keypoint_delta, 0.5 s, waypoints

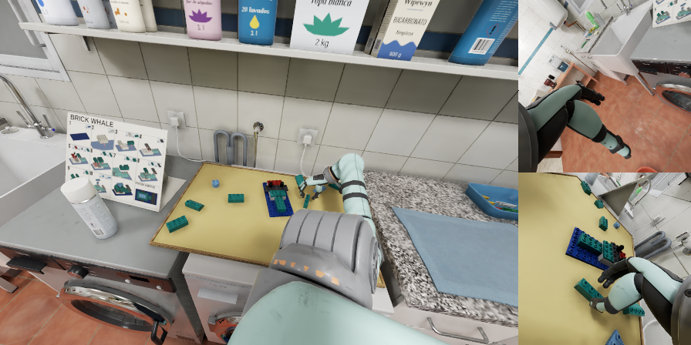R 237 533 549, -1 100 0, -93 -1 36, 28, tips 12 19 104, 20 59 105, 5 60 106. L -525 337 -16, 0 100 0, 91 0 -41, 81, tips 13 10 103, 18 -89 104, 3 -90 105. Base. Head -66 36. Camera 1432, 4 61 79, 100 -7 0

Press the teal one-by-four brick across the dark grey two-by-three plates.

R499520499507499499498500502t500500500i500500500m500500500 L500500500 B500500500
